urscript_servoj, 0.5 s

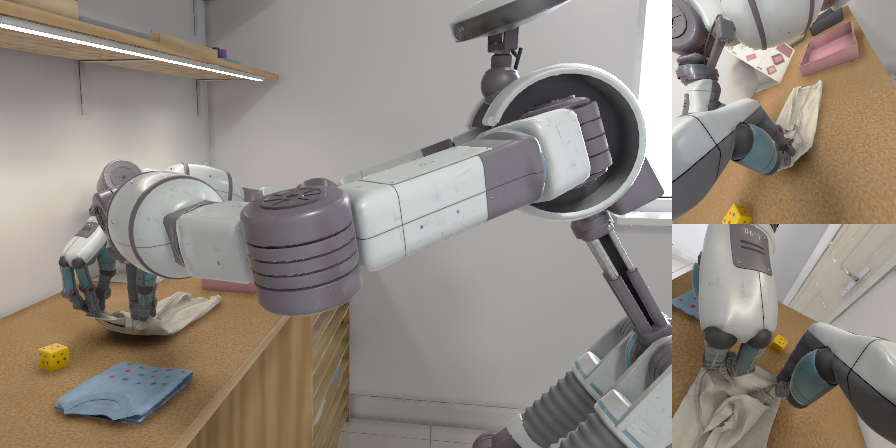R joints 96 3 -47 53 68 -76 -39, 909 132 76, -1 -2 -100, 28 96 -2, 0, tips 21 43 152, 26 60 154, 7 57 153. L joints 102 49 -77 94 93 -50 -22, 799 144 75, 4 -7 -100, -49 87 -8, 0, tips 21 -53 153, 35 -62 155, 7 -59 154. Torso joints 393. Base. Camera 281 1144 428, 15 -97 -17, -99 -15 0
servoj([1.6836, 0.0483, -0.8237, 0.9186, 1.1786, -1.3211, -0.6823]) # right
rq_move(255) # right
set_thumb([0.021, 0.043, 0.152]) # right
set_index([0.026, 0.060, 0.154]) # right
set_middle([0.007, 0.057, 0.153]) # right
servoj([1.7881, 0.8536, -1.3459, 1.6343, 1.6227, -0.8809, -0.3889]) # left
rq_move(255) # left
set_thumb([0.021, -0.053, 0.153]) # left
set_index([0.035, -0.062, 0.155]) # left
set_middle([0.007, -0.059, 0.154]) # left
set_torso([0.393])
set_base([0.000, 0.000, 0.0000])

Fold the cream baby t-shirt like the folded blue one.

servoj([1.6847, 0.0543, -0.8203, 0.9285, 1.1805, -1.3276, -0.6795]) # right
set_thumb([0.025, 0.066, 0.144]) # right
set_index([0.029, 0.043, 0.147]) # right
set_middle([0.007, 0.053, 0.151]) # right
servoj([1.7947, 0.8504, -1.3441, 1.6373, 1.6210, -0.8897, -0.3788]) # left
set_thumb([0.024, -0.077, 0.143]) # left
set_index([0.028, -0.043, 0.146]) # left
set_middle([0.007, -0.052, 0.150]) # left
